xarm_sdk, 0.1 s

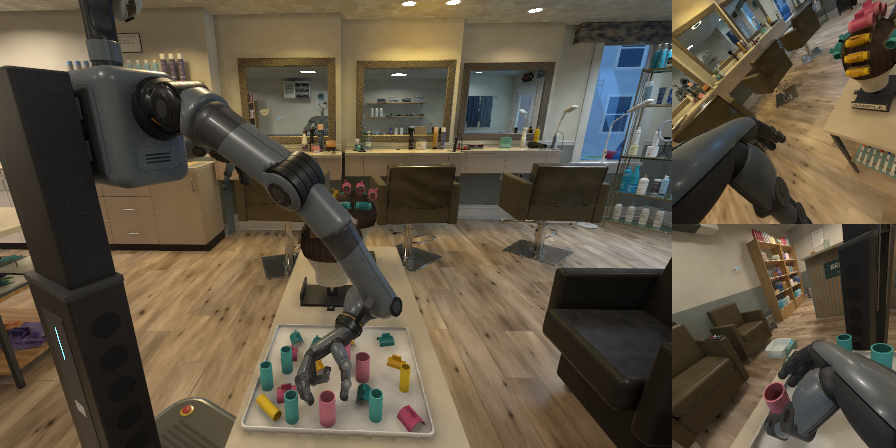R 42 -580 57, -65 -49 -58, -61 79 0, 50, tips 17 14 124, 27 81 125, 6 80 125, -13 41 67. L 506 128 332, 0 0 -100, -100 0 0, 96, tips 17 13 122, 29 -106 123, 6 -107 125, -18 -107 121. Base. Camera -381 -857 568, 82 49 -30, 51 -86 -1
right.set_servo_cartesian([42.0, -580.4, 57.3, 179.6, -54.3, -142.3])
right.set_gripper_position(439)
right.move_thumb(16.7, 14.0, 123.7)
right.move_index(26.6, 80.5, 125.0)
right.move_middle(5.6, 79.6, 124.7)
right.move_ring(-13.1, 40.5, 66.6)
left.set_servo_cartesian([506.3, 128.2, 332.4, 180.0, 0.0, -90.0])
left.set_gripper_position(850)
left.move_thumb(16.9, 12.6, 122.0)
left.move_index(29.1, -106.0, 123.5)
left.move_middle(5.6, -106.9, 124.6)
left.move_ring(-18.0, -107.0, 121.0)
base.move(0.0, 0.0, 0.0)

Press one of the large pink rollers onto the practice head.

right.set_servo_cartesian([38.4, -583.0, 49.0, 179.8, -54.1, -142.3])
right.set_gripper_position(366)
right.move_thumb(16.7, 17.1, 123.8)
right.move_index(26.6, 75.4, 125.0)
right.move_middle(5.6, 74.4, 124.7)
right.move_ring(-13.3, 40.6, 66.1)
left.set_servo_cartesian([506.5, 128.4, 332.2, 180.0, 0.0, -90.0])
